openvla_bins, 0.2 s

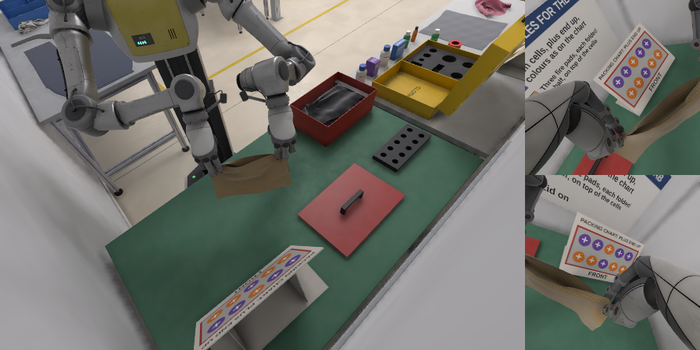R -137 -21 814, 12 60 79, 18 77 -61, 0, tips 17 43 133, 26 59 135, 6 59 135, -11 46 60. L 54 -57 813, 12 60 79, -19 -77 61, 0, tips 16 -33 134, 24 -48 134, 6 -49 134, -11 -47 61. Base. Camera 1727, -11 -60 -79

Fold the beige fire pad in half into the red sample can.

130 127 128 128 128 128 0 128 128 128 128 128 128 128 128 128 128 128 128 130 127 129 128 128 128 0 128 128 128 128 128 128 128 128 128 128 128 128 114 155 146
